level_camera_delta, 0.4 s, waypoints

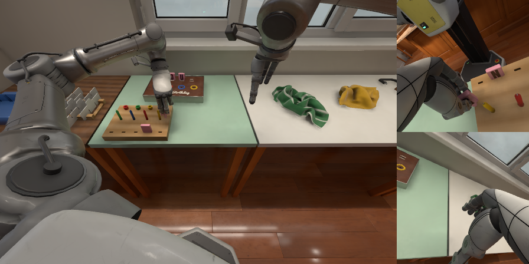R 172 240 398, 0 100 0, 43 0 90, 104, tips 9 -10 133, 25 112 135, 7 113 135, -11 113 131. L -144 384 478, 0 100 0, -27 0 96, 7, tips 17 -38 134, 26 -61 135, 6 -61 135, -11 -45 61. Base. Camera 487, 0 74 67, 100 0 0

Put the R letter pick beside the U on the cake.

R500500500500500500500 L511499537500466500493t501485494i498509497m500507497r500498499 B500500500
